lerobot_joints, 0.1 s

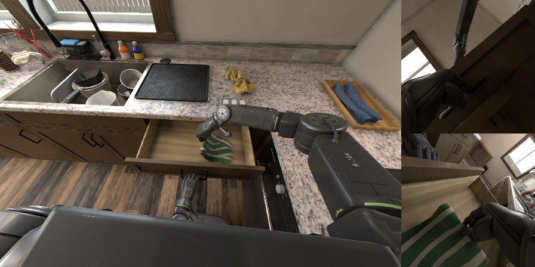R joints 74 18 -102 74 110 -44 -65, 504 28 845, 10 -1 -100, -26 97 -3, 0, tips 15 40 102, 20 50 106, 4 47 105, -10 42 102, -23 44 92. L joints -13 30 -63 106 88 57 -74, 318 47 784, 71 -12 -69, -68 11 -72, 0, tips 14 -39 103, 18 -45 105, 3 -39 102, -11 -41 102, -22 -44 92. Torso joints 762. Base. Head 6 54. Camera 128 8 1422, 58 6 -81, 10 -100 0
{"right_j1.pos": 74.1, "right_j2.pos": 18.4, "right_j3.pos": -102.4, "right_j4.pos": 74.2, "right_j5.pos": 110.2, "right_j6.pos": -44.3, "right_j7.pos": -65.0, "right_grip.pos": 0, "right_thumb_x.pos": 14.7, "right_thumb_y.pos": 39.9, "right_thumb_z.pos": 101.8, "right_index_x.pos": 19.9, "right_index_y.pos": 49.6, "right_index_z.pos": 105.8, "right_middle_x.pos": 3.9, "right_middle_y.pos": 46.8, "right_middle_z.pos": 104.5, "right_ring_x.pos": -10.0, "right_ring_y.pos": 42.4, "right_ring_z.pos": 102.4, "right_little_x.pos": -22.7, "right_little_y.pos": 43.9, "right_little_z.pos": 92.1, "left_j1.pos": -13.4, "left_j2.pos": 29.6, "left_j3.pos": -63.2, "left_j4.pos": 105.8, "left_j5.pos": 87.6, "left_j6.pos": 56.9, "left_j7.pos": -74.3, "left_grip.pos": 0, "left_thumb_x.pos": 13.7, "left_thumb_y.pos": -38.8, "left_thumb_z.pos": 102.6, "left_index_x.pos": 18.4, "left_index_y.pos": -45.3, "left_index_z.pos": 105.0, "left_middle_x.pos": 3.3, "left_middle_y.pos": -39.2, "left_middle_z.pos": 102.4, "left_ring_x.pos": -10.5, "left_ring_y.pos": -40.7, "left_ring_z.pos": 102.3, "left_little_x.pos": -22.4, "left_little_y.pos": -44.4, "left_little_z.pos": 92.3, "t1.pos": 762.2, "forward.pos": 0.0, "left.pos": 0.0, "turn_left.pos": 0.0, "pan.pos": 5.7, "tilt.pos": 54.3}

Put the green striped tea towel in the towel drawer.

{"right_j1.pos": 72.9, "right_j2.pos": 14.9, "right_j3.pos": -104.0, "right_j4.pos": 71.4, "right_j5.pos": 108.4, "right_j6.pos": -41.4, "right_j7.pos": -61.3, "right_grip.pos": 0, "right_thumb_x.pos": 17.4, "right_thumb_y.pos": 65.5, "right_thumb_z.pos": 85.5, "right_index_x.pos": 16.5, "right_index_y.pos": 29.0, "right_index_z.pos": 96.3, "right_middle_x.pos": 3.9, "right_middle_y.pos": 38.8, "right_middle_z.pos": 100.5, "right_ring_x.pos": -10.0, "right_ring_y.pos": 42.3, "right_ring_z.pos": 102.4, "right_little_x.pos": -22.6, "right_little_y.pos": 43.9, "right_little_z.pos": 92.2, "left_j1.pos": -13.8, "left_j2.pos": 29.7, "left_j3.pos": -63.3, "left_j4.pos": 106.5, "left_j5.pos": 87.5, "left_j6.pos": 57.1, "left_j7.pos": -74.9, "left_grip.pos": 0, "left_thumb_x.pos": 18.2, "left_thumb_y.pos": -67.9, "left_thumb_z.pos": 84.4, "left_index_x.pos": 16.4, "left_index_y.pos": -27.6, "left_index_z.pos": 96.6, "left_middle_x.pos": 3.5, "left_middle_y.pos": -35.9, "left_middle_z.pos": 100.7, "left_ring_x.pos": -10.5, "left_ring_y.pos": -40.6, "left_ring_z.pos": 102.3, "left_little_x.pos": -21.4, "left_little_y.pos": -42.4, "left_little_z.pos": 91.3, "t1.pos": 762.6, "forward.pos": 0.0, "left.pos": 0.0, "turn_left.pos": 0.0, "pan.pos": 5.7, "tilt.pos": 54.3}
